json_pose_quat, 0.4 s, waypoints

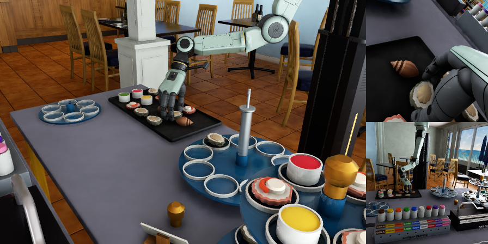R 605 -44 31, 0 0 -100, 71 71 0, 66, tips 19 12 149, 31 95 150, 8 99 150, -13 48 79. Base. Camera 903 1034 517, -27 -86 -43, -96 29 1
{"arm": {"position": [0.605, -0.044, 0.031], "rotation": [0.001, -0.382, -0.924, -0.002], "gripper": 0.066, "thumb": [0.019, 0.012, 0.149], "index": [0.031, 0.095, 0.150], "middle": [0.008, 0.099, 0.150], "ring": [-0.013, 0.048, 0.079]}, "base": [0.000, 0.000, 0.000]}

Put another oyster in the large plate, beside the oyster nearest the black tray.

{"arm": {"position": [0.605, -0.044, 0.030], "rotation": [0.001, -0.382, -0.924, -0.001], "gripper": 0.049, "thumb": [0.020, 0.022, 0.148], "index": [0.030, 0.090, 0.149], "middle": [0.008, 0.093, 0.149], "ring": [-0.013, 0.049, 0.076]}}
